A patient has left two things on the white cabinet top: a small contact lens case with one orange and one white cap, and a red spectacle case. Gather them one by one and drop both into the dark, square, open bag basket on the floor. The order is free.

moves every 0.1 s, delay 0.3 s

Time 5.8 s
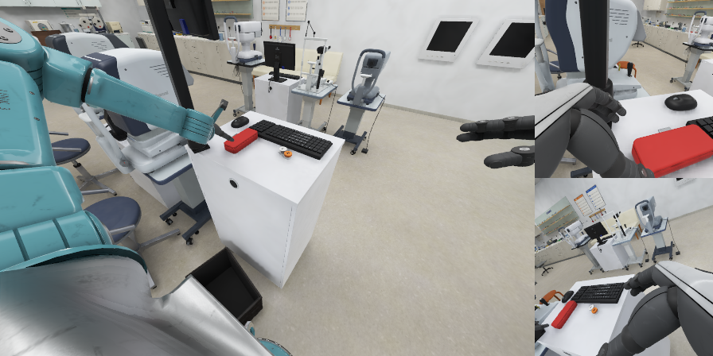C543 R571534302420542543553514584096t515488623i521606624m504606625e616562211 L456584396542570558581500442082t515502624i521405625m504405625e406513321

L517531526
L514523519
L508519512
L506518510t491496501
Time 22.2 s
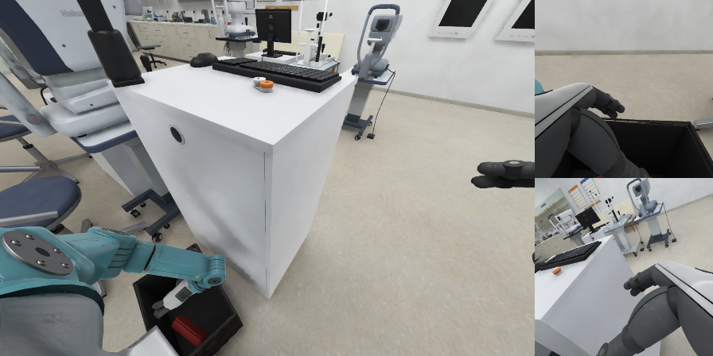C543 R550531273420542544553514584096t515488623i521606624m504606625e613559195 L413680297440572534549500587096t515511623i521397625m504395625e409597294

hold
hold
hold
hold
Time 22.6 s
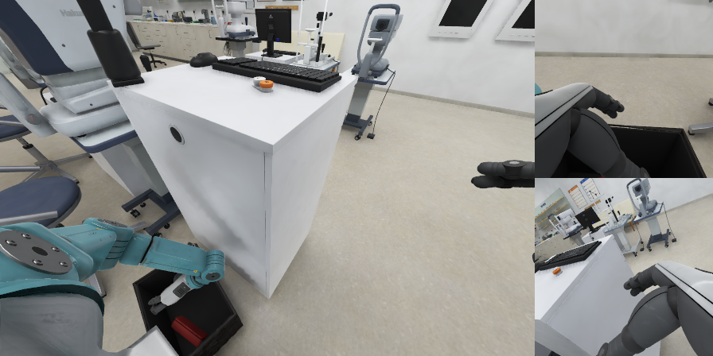C543 R550531273420542544553514584096t515488623i521606624m504606625e613559195 L412674299438571534548500588096t515512623i521395625m504394625e407593297

Li499499499m500512501
Li497499499m501543488
Li495499499m502558464
Lm502543455
Lm502520466
Lm501505485
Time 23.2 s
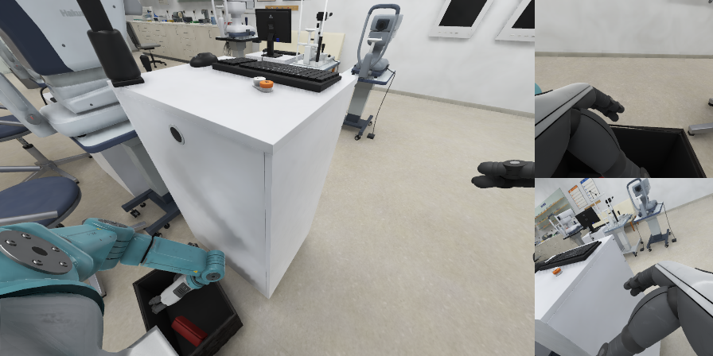C543 R550531273420542544553514584096t515488623i521606624m504606625e613559195 L412674299438570534548500588093t515512623i520397625m504412625e408593297

Lm500502493
Lm500500495
R500499499 L500499500
R499495499e499495498 L500496500e500495499
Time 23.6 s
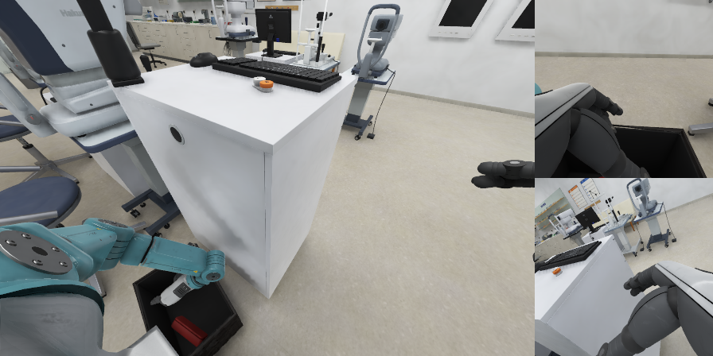C543 R550531273420542544553514584096t515488623i521606624m504606625e613559195 L412674299438570534548500588070t515512623i516398625m506456579e408593297

R499489499e497490496 L500491501e501490498
R499483498501500499500e495485494 L501485501e501485497
R499480499e494481494 L501480500501500499500e500481497
R499476499e494477495 L500476500e498477497
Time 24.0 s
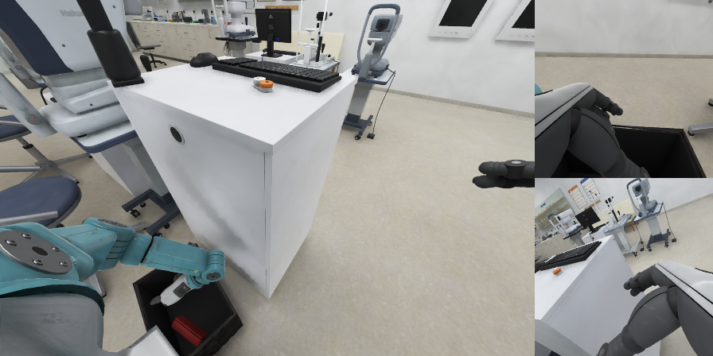C543 R550530273420542544553514584096t515488623i521606624m504606625e613558195 L412674299438570534548500588070t515512623i516398625m506456575e408593298

R499472499e494474496 L499472500e497475497
R500473500e494474495 L500473500e498476497
R500476500e494477494 L500477500e500478496
R500479500e494479493 L500479500e501479495
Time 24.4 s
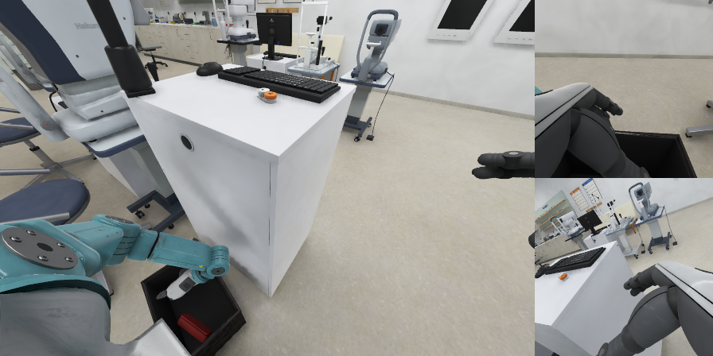C543 R552530276420542544553513584096t515488623i521606624m504606625e614559197 L416674303439571535548498588070t515512623i516398625m506456575e410594300

R500478500e494478493 L500478500e501479495
R500477500e494478494 L500477500e501478496
R500479500e494479493 L500479500e502479496
R500480500e494479493 L500479500e502479496
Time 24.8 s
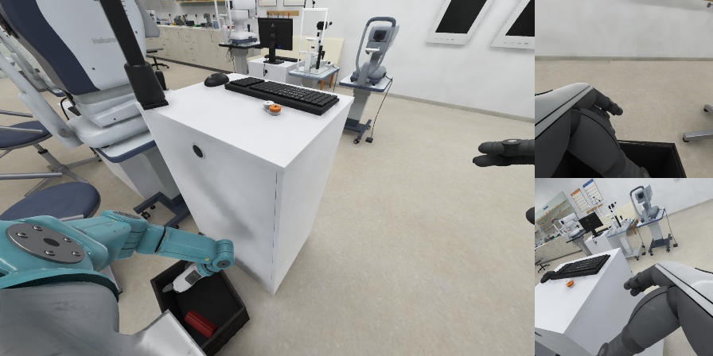C543 R556529281420542544553513584096t515488623i521606624m504606625e615558200 L419673308439571535548499588070t515512623i516398625m506456575e413594303

R501479500500500500500e494478494 L500478500e501479496
R500479500e494478494 L500479500e502479496
R500478501e494477495 L500478500e501478496
R500478501e494477495 L500478500e501478496
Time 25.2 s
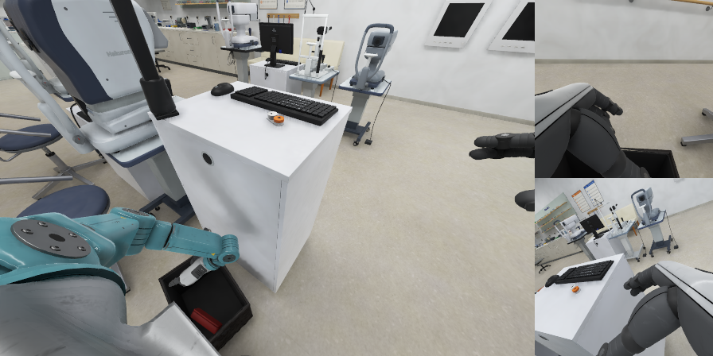C543 R559530285420542544553513584096t515488623i521606624m504606625e616559202 L422674312438571535548499588070t515512623i516398625m506456575e417594306

R501479501e495478495 L500479499e502479496
R501480500e495479495 L500480499e503480496
R501480500e495479495 L500480500e502479496
R500480500e495478495 L499479500e502479496
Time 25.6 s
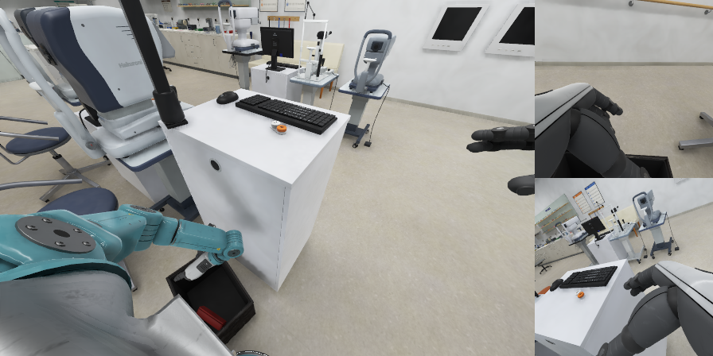C543 R562530290420542544553513584096t515488623i521606624m504606625e616559204 L425674317438571535548499588070t515512623i516398625m506456575e420595308

R500479501e495477496 L499478500e502478497
R501480501e495478496 L500479499499500501500e503478497
R501484501e495480495 L500483500e505481496
R501489501499500501500e495483494 L500488500e507483495
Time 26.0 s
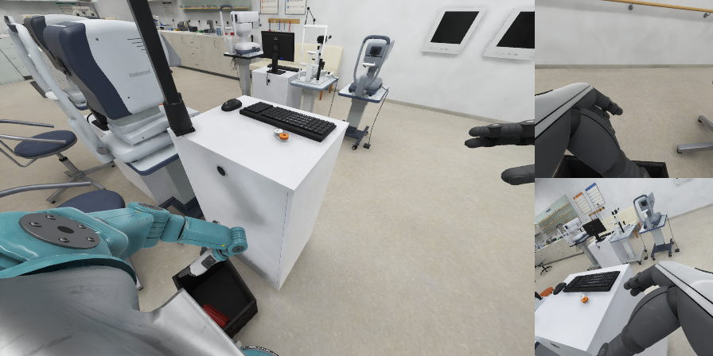C543 R565531293420542544553513584096t515488623i521606624m504606625e616558205 L427675320438571535548499588070t515512623i516398625m506456575e423594310

R500493501e497489496 L500493500e505489497
R500498501
hold
L500499500
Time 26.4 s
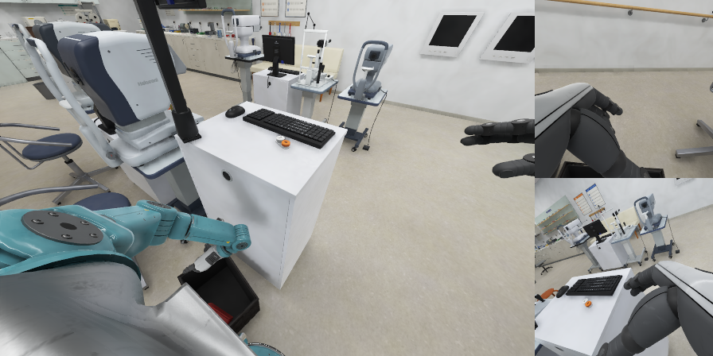C543 R568533297420542543553513584096t515488623i521606624m504606625e617560207 L430677323438570534548500588070t515512623i516398625m506456575e428596312

hold
hold
hold
L504488500500501500500t500489502i499506501
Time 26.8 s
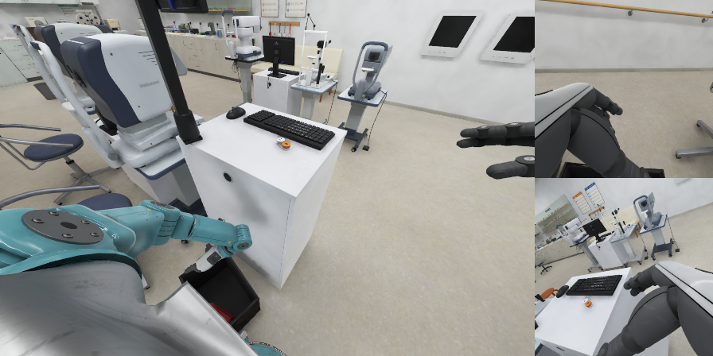C543 R568534298420542543553514584096t515488623i521606624m504606625e617560206 L430677324438570534548500588070t515512623i516398625m506456575e429596312

L508474500500503500500t500484502i499512501e492487511
L513460501500506499500t500484501e491477519
L516452500499507500500t500489500i500506499e494470524
L517447500499507500500t500490500i500506499e499468525
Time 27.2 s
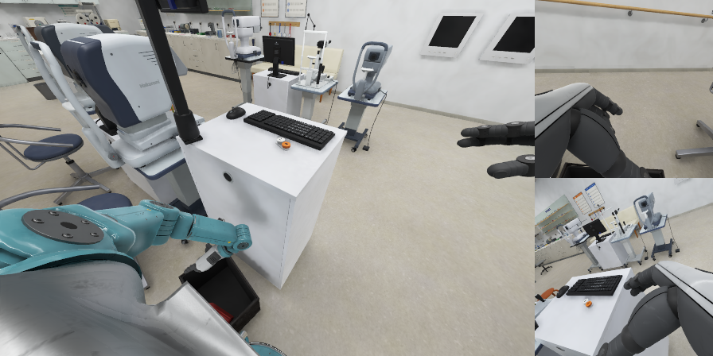C543 R568534298420542543553514584096t515488623i521606624m504606625e617560207 L431675323438570535549500587067t515510623i516399625m506456575e428595313

L518447500499508500500t500494500i500509500e503467524
L519447502499508500500t500495500i500509500e509465525
L520448503499508501500t500497500i500503500e516461526
L521448505499509501500t500501500e521457525
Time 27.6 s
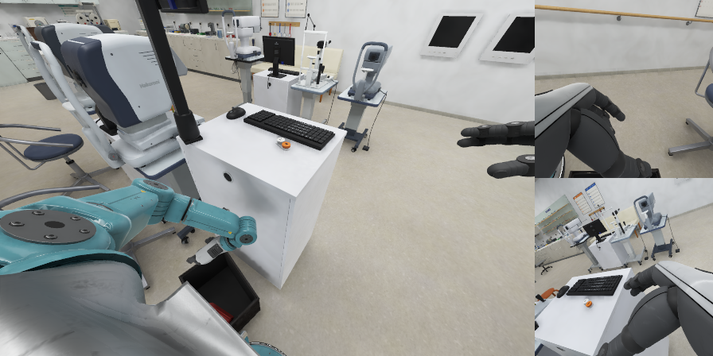C543 R568534298420541543553514584096t515488623i521606624m504606625e617560207 L437657324442571540557500582043t515492625i515412626m506456575e425584322

L522448506500509500500t500494499i501506499m500500499e523455522
L522449507500509500500t500500499i500502500m500501500e525454518
L523451508499509501500t500495499i500506499e526454514
L526452511499510501500t500501500i500498500e527454510
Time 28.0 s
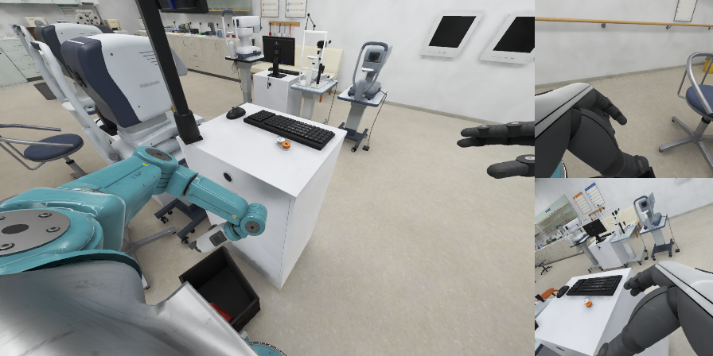C543 R568534298420542543553514584096t515488623i521606624m504606625e617560207 L446635325448572547567500574035t515488625i515418626m506456575e431568332

L527453512499510500500i500498500e526454506
L528454514500510500500e525453502
L530456516500510500500m500499500e525452498
L532458519500510500500e528450493
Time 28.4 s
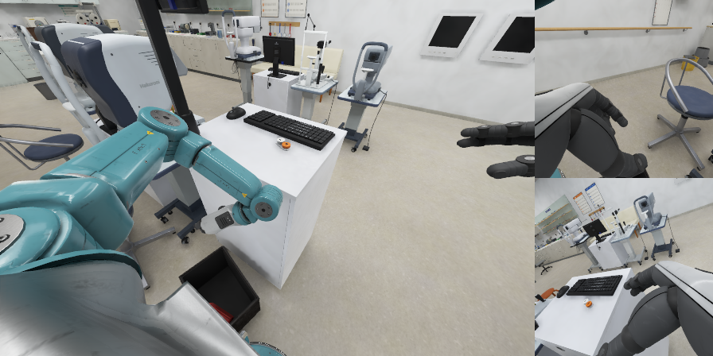C543 R568534298420542543553514584096t515488623i521606624m504606625e617560207 L456614329456572553577501563029t515484624i515423625m506457575e441549338

L533461522499509500500e527449489
L534464524499509500500e526453485
L535467526500510499500e526461483
L536470529500510499500e524471484
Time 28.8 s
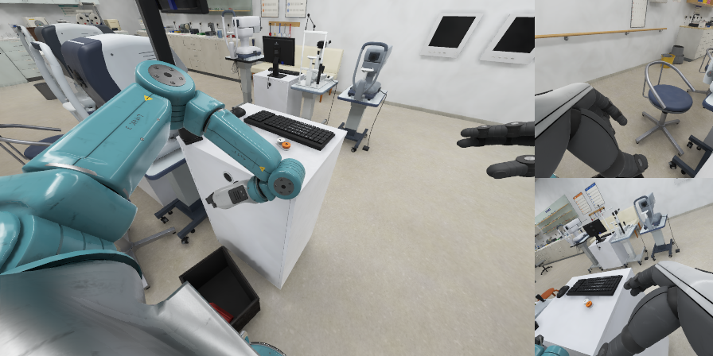C543 R568534298420542543553514584096t515488623i521606624m504606625e617560207 L469595335465573559586501551032t515486624i515421625m506456574e452528338

L537474531500510500500e521483488
L538479534500510500500
L539482535500509499500
L538487536500509499500
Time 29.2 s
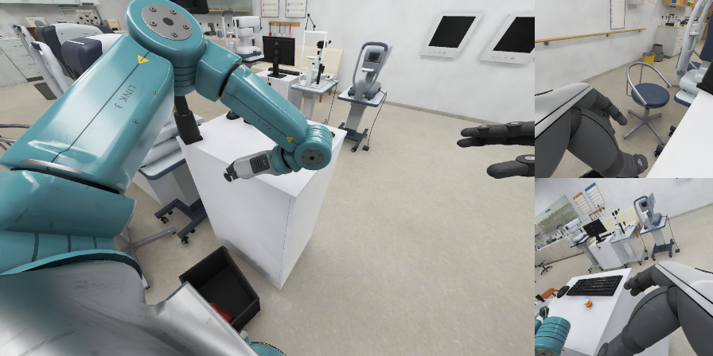C543 R568534298420542543553514584096t515488623i521606624m504606625e617560207 L484581347473574562592500539032t515486624i515421625m506456575e463511331

L538491537500509500500
L535495536500508500500
L531498532500507499500
L523500525500505499500
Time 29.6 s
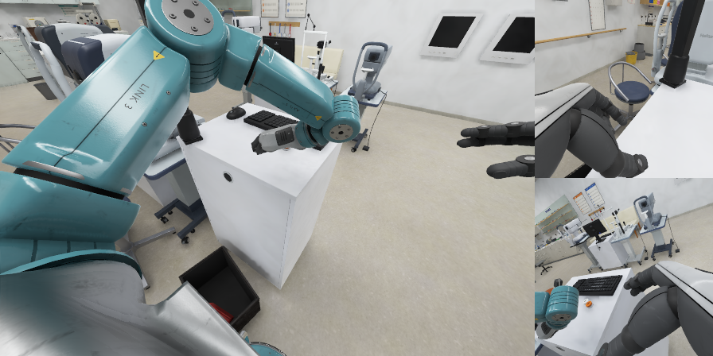C543 R568534298420542543553514584096t515488623i521606624m504606625e617560207 L500573361482574564596500527032t515486624i515421625m506456575e472511328

L517501518501504500500
L509502510
hold
hold
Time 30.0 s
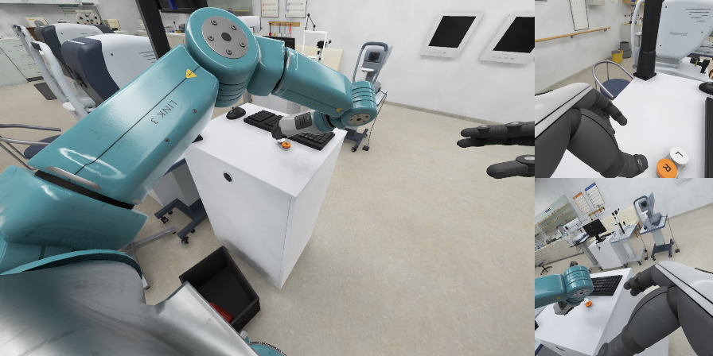C543 R568534298420542543553514584096t515488623i521606624m504606625e617560207 L514571374488575565598500518032t515486624i515420625m506456575e482516325

hold
L499509507500500499500
L498518515
L497529524
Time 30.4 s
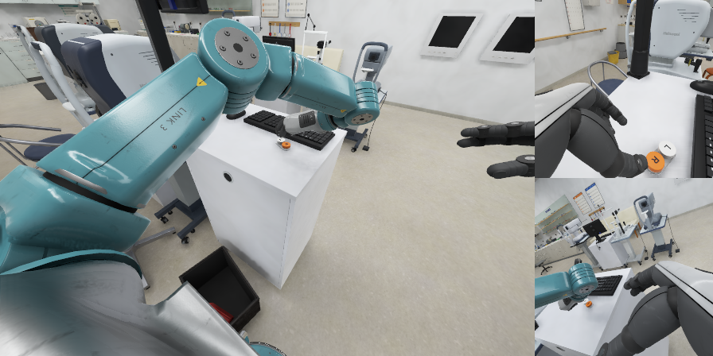C543 R568534298420542543553514584096t515488623i521606624m504606625e617560207 L516571377489575566599501516032t515486624i515420625m506456575e484518325

L496535529e506535506
L496532526e504536505
L496524521e503529503
L497515514e503520501
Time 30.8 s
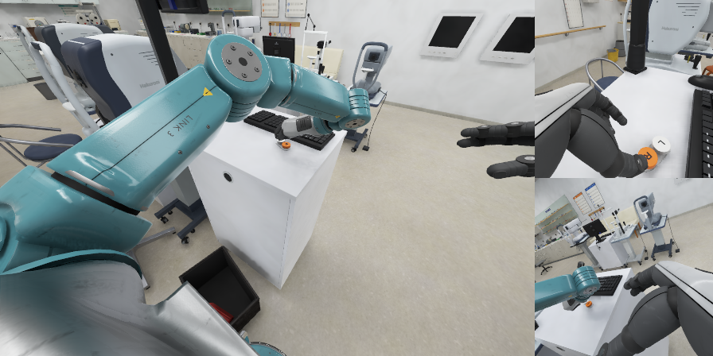C543 R568534298420542543553514584096t515488623i521606624m504606625e617560207 L515578382489575566599500516032t515486624i515421625m506456575e486523326

L499510508e502514500
L499505504
hold
hold
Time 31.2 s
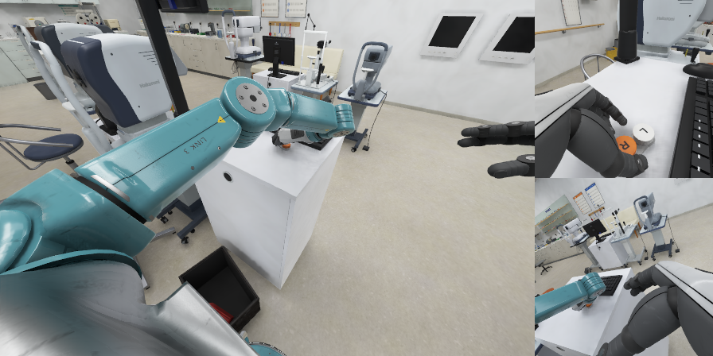C543 R568534298420542543553514584096t515488623i521606624m504606625e617560207 L514589391489575565599500517032t515486624i515420625m506456575e487536327

hold
Lt500497500i500503500
Lt500495500i500505500
Li500505500
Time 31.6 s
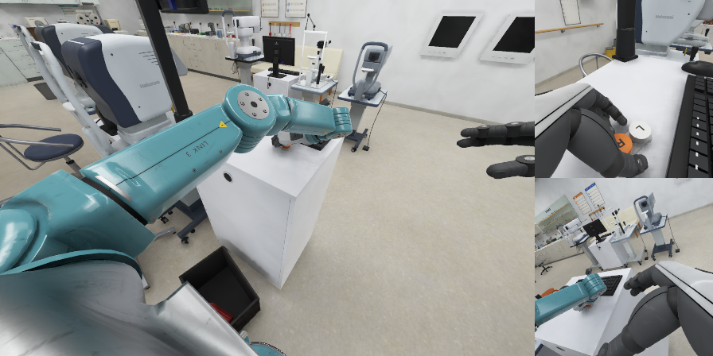C543 R568534298420542543553514584096t515488623i521606624m504606625e617560207 L514590393489575566599500516032t515486624i515421625m506456575e487538327

Lt500496500i500505500
Lt500496500i500505500
Li500505500
Lt500497500i500505500
Lt500497500i500505500
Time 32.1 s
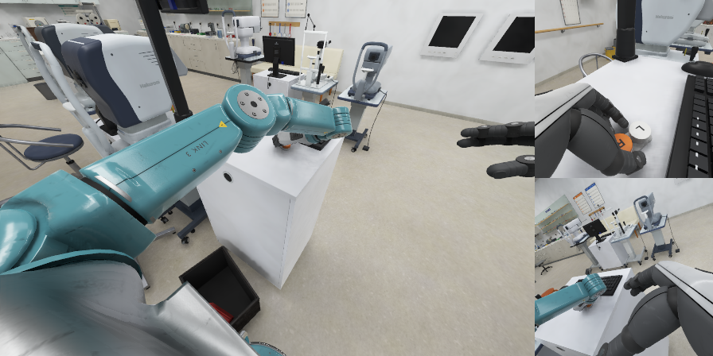C543 R568534298420542543553514584096t515488623i521606624m504606625e617560207 L514590393489575566599500516025t516481624i515426625m506456575e487538327

Lt500496500i500505500
Li500505500
Lt499496500i500505500
Lt499496500i500505500
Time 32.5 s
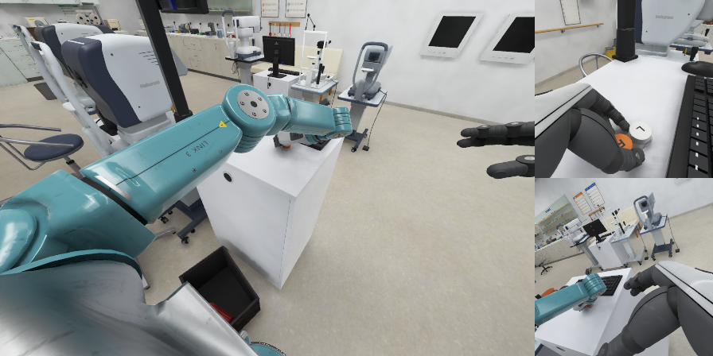C543 R568534298420542543553514584096t515488623i521606624m504606625e617560207 L514590393489575566599500516018t516477624i516432626m506456575e487538327

Lt499496500i500506500
Lt500496500i500506500
Lt500496500i500506500
Lt500499500i500502499
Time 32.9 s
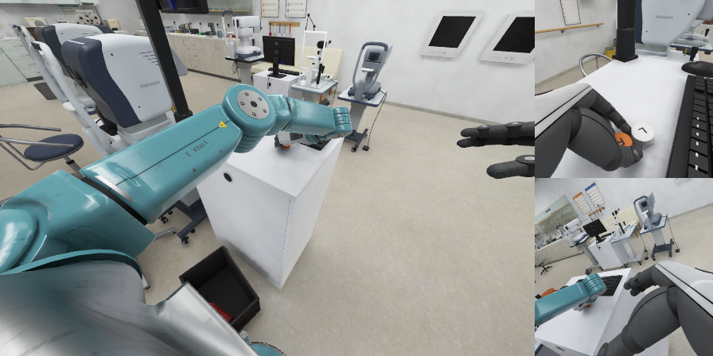C543 R568534298420542543553514584096t515488623i521606624m504606625e617560207 L514590393489575566599500516010t515472624i516438626m506456575e487538327

Lt500495498i501506497m500500499
Lt501490497i502510496m500500497
L500499500t501489497
L501492498500499500500t501494499i501505499m500500497
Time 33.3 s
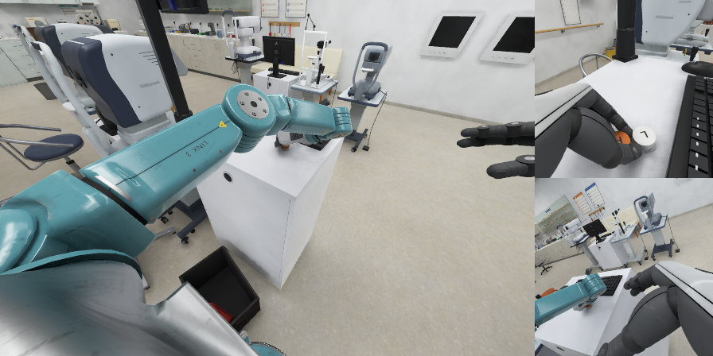C543 R568534298420542543553514584096t515488623i521606624m504606625e617560207 L514590393489575566599500516006t515470624i516443626m506456574e487538327

L501484496t500496499i500503499m500500497
L501472493m500500497
L501463491m500500497
L502464490t501495499i501504499m500500497
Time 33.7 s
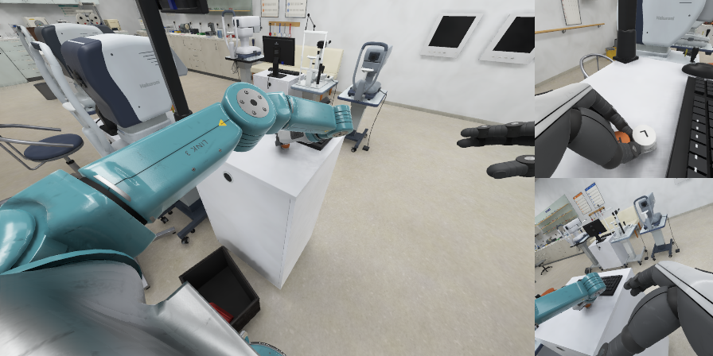C543 R568534298420542543553514584096t515488623i521606624m504606625e617560207 L514588392489575566599500517004t515469624i516444625m506456571e487537327

L502471492
L500484496500500500500m500500497
L500494499
hold
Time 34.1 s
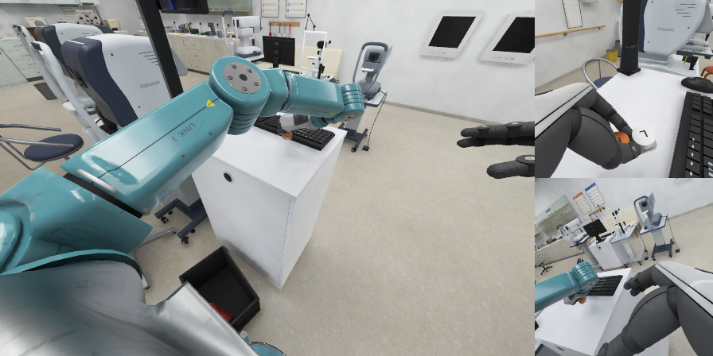C543 R568534298420541543553514584096t515488623i521606624m504606625e617560207 L515574388489575566599500517004t515469624i516444625m506456567e485528328

hold
hold
L492501490500499500500
L483502480500498500500
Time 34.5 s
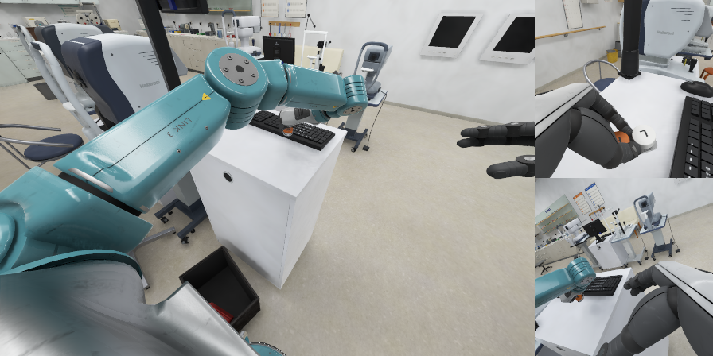C543 R568534298420542543553514584096t515488623i521606624m504606625e617560207 L515571388489575566599499517004t515469624i517444625m506456565e484525327

L475501469500496500500t501495499i500506498e471480508
Re500502502 L469502462500495500500t501493499i500507498m500500499e470476505
L466505458500494500500t501492498i501508497e473474501
L465507457500493500500t502490497i502509497m500499498e475479500
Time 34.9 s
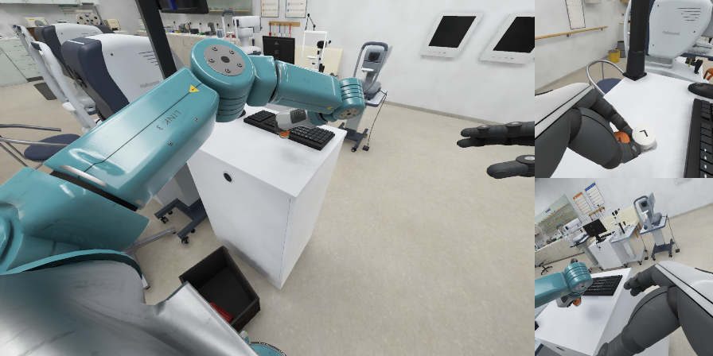C543 R568534298420542543553514584096t515488623i521606624m504606625e617560207 L510572382488574566598499519004t515469624i517444625m506456565e479523329

L465511457499493501500t501490497i501509497
L467514459499493501500t501489497i501509497e481491501
L468518460500493500500t501490497e487491499
L468520459500492500500i502510496e489497501
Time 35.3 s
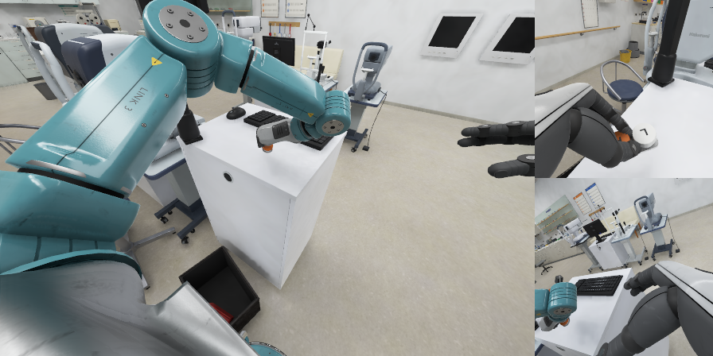C543 R568534298420541543553514584096t515488623i521606624m504606625e617560207 L496574365483574565596499526001t516467624i517446625m506455564e468513330

L470525460499492501500e493506504
L471529463499492501500
L473533465499492500500
L475535467500492500500
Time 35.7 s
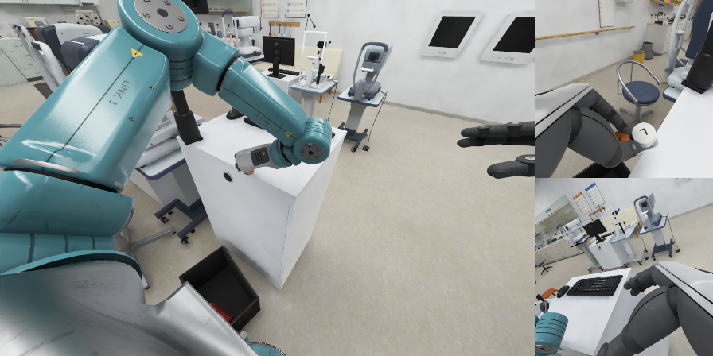C543 R568534298420541543553514584096t515488623i521606624m504606625e617560207 L482582348477573564594499535001t516467624i516446625m506455563e461510331

L477538469500492501500e501530510
L479541471500493501500e505535509
L481544473499493500500t501491497i501508497e506535507
L482545475500493500500t501493498i501506498e508534505
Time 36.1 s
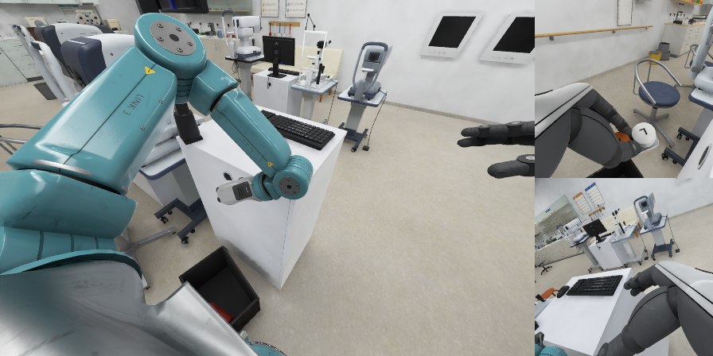C543 R568534298420542543553514584096t515488623i521606624m504606625e617560207 L471595333469573561589500545002t516467624i517446625m506455563e460517334

L484547477500493500500t501491497i501508497e504542504
L486549479500493500500t501490497i501509497e498550503
L488550482500493500500t501489496i501510496e492554501
L489550483500493500500t501489497e493551497
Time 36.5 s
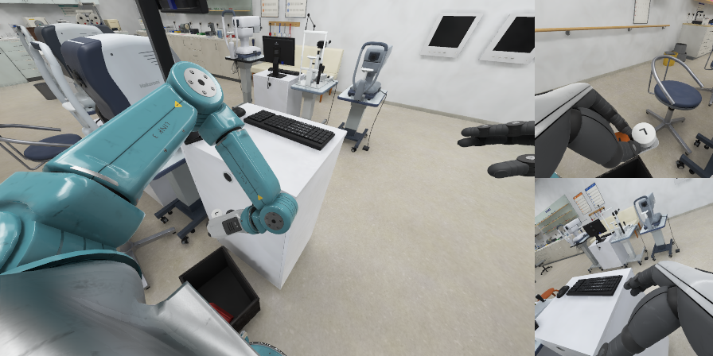C543 R568534298420542543553514584096t515488623i521606624m504606625e617560207 L462614322463572558584500554002t516467624i517445625m506455563e463532337

L491551485500494499500e493548493
L492552486500494499500e491548489
L492553488500494500500e493546487
L493552489500495500500e492544484
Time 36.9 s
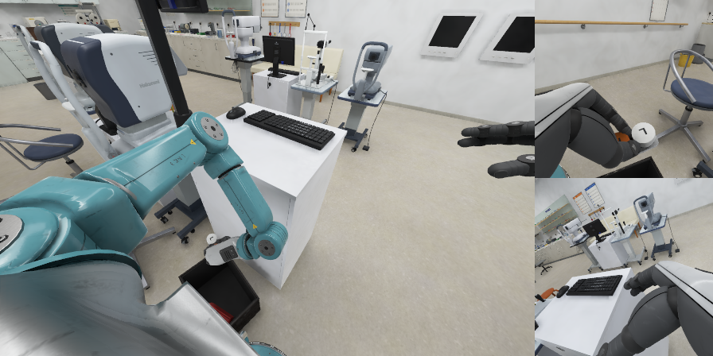C543 R568534298420542543553514584096t515488623i521606624m504606625e617560207 L457635314456572554578500562002t516467624i516446625m506455563e461553337

L496547491500496499500e496537483
L497541492500496499500e500529484
L498533494500497499500e499523486
L498524496e495519488
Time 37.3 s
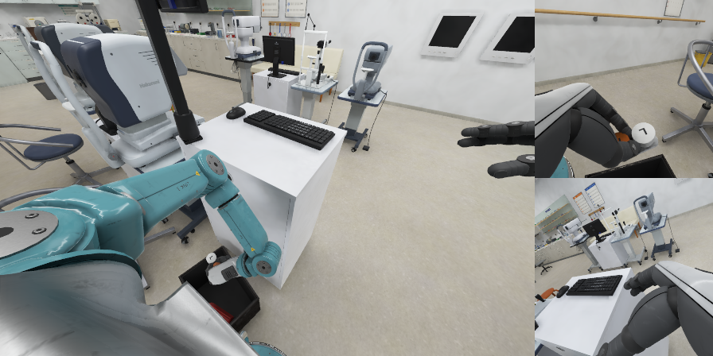C543 R568534298420542543553514584096t515488623i521606624m504606625e617560207 L453657309452571551573501569002t516467624i516446625m506455563e459573331

L499512498499499499500e495511493
L500504499t501491497i501507497
Lt501495499i501504499
Lt501497499i501502499
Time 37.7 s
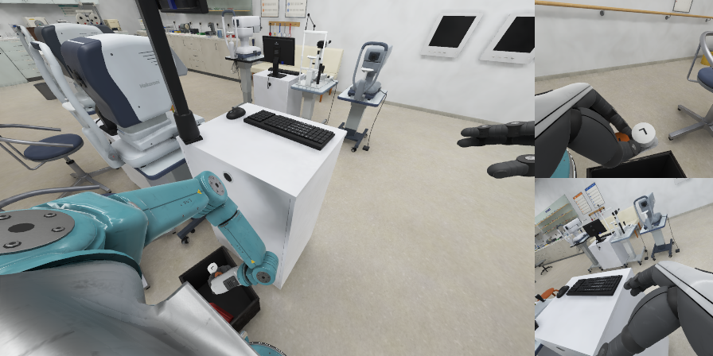C543 R568534298420542543553514584096t515488623i521606624m504606625e617560207 L452670307450572549570500571002t516467624i516446625m506455563e458585324

Lm500501501
R500501500 L500501500i500504499m500501502
R501505501e502503500 L500504500e499506501
R501510501e503508501 L499509500e497513501
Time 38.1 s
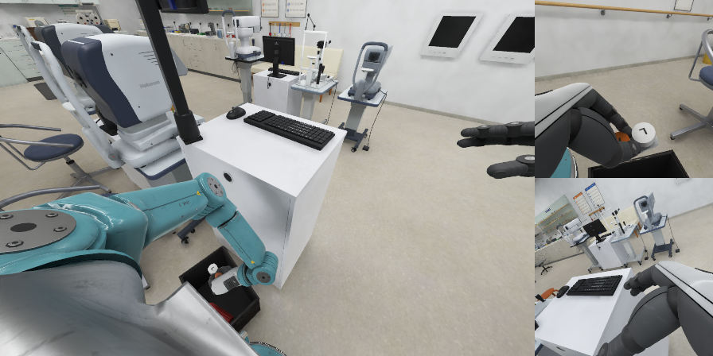C543 R568534298420542543553514584096t515488623i521606624m504606625e617560207 L453671307450572548570500572003t516467624i517444625m506455563e457585324

R501515501e504515502 L499514500500500501500e497519503
R501519501e504520503 L500519500e498524504
R500524501e505524503 L500524499e498527504
R500528501e505526501 L500528500e499529502
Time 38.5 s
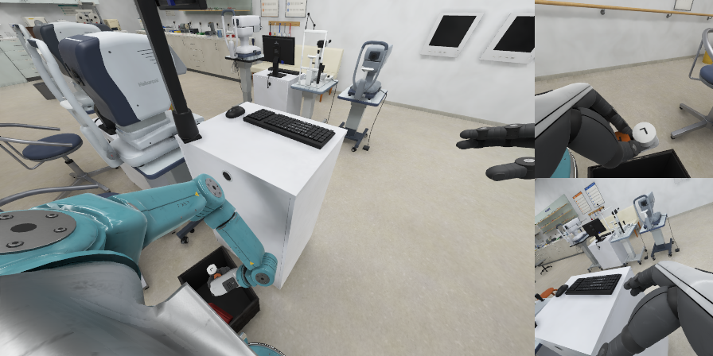C543 R568534298420542543553514584096t515488623i521606624m504606625e617560206 L452671306450572548570500572002t516467624i516445625m506456565e456586324

R500527500499500501500e505525501 L500526500e499528502
R501524500e505524503 L500523500t500495499e499526504
R501522500e505523504 L500521500e499525505
R500521500e505523504 L500521500499500500500e499525505
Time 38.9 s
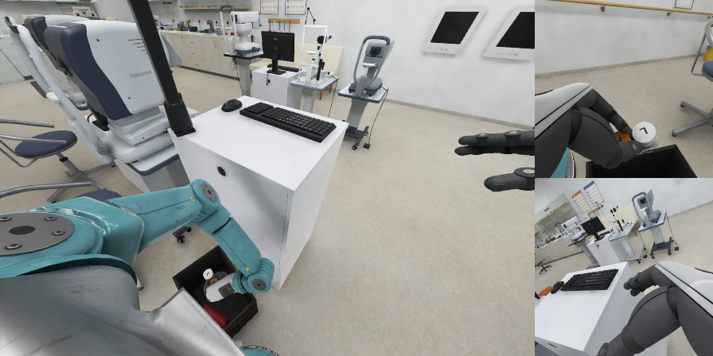C543 R566535295420542543553514584096t515488623i521606624m504606625e616561204 L449672303450572548569501572002t516467624i516445625m506456565e453588321

R500520500e505521505 L500520500e499524505
R500519500e506520505 L500519500e499523506
R500521500e506521505 L500520500e499525505
R500522500e506523505 L500522500e499526505
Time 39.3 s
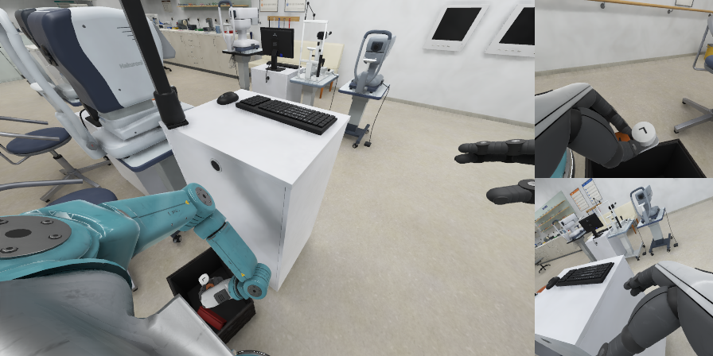C543 R563536291420541543553515584096t515488623i521606624m504606625e616561201 L447672299450572548570501572002t516467624i516445625m506456565e450590319

R500522500e506523505 L500523500e499526505
R500522500e506523505 L500522500e499526505
R500522500e506523506 L500521500e499526505
R500521500e506522507 L500521500e499526505
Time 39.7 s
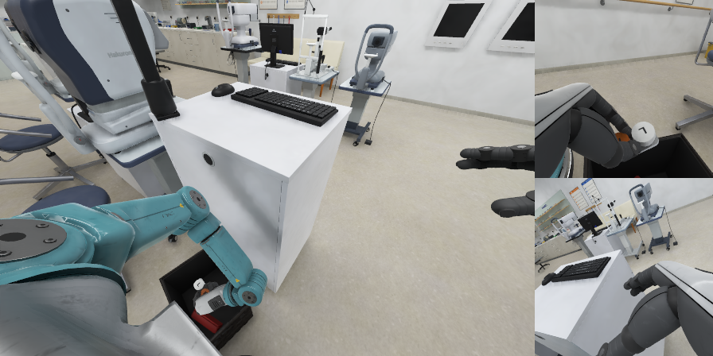C543 R560535286420541543553515584096t515488623i521606624m504606625e615560198 L443671294450572547570502572002t516467624i516444625m506456565e446590317

R499521500e506522506 L500522500e499526505
R499521500e506522506 L500522500e499526504
R500520500e506522506 L500520500t499496499i501505498e498525504
R500519499e506521506 L500520500e498525504
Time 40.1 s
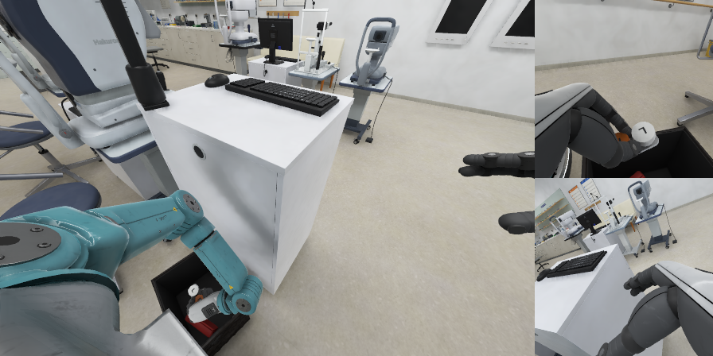C543 R557535282420541543553515584096t515488623i521606624m504606625e614560196 L440671290450572547570501572002t516467624i516444625m506456565e443591314

R499520499e506521506 L500520500e497525504
R499518499501500499500e506520508 L501518501501500500500e497525504
R499513499e507517510 L501514501e495523505
R499507499e505510508 L500509501e495516503
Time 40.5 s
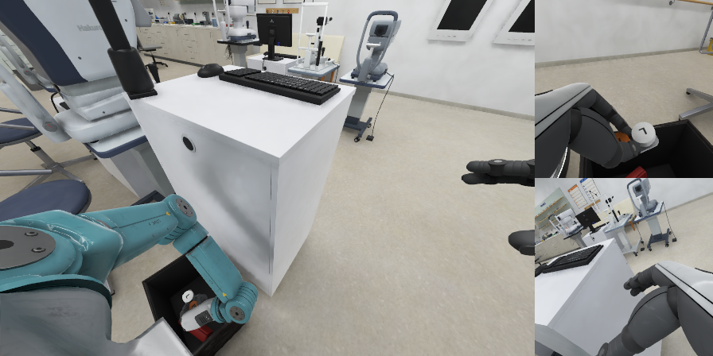C543 R554534278420541543553515584096t515488623i521606624m504606625e614560195 L437670286450572547569501572002t515467624i516445625m506456565e439593312

R499503499e502504503 L500504500e496508500
R499500498 L500501500501500499500
hold
hold
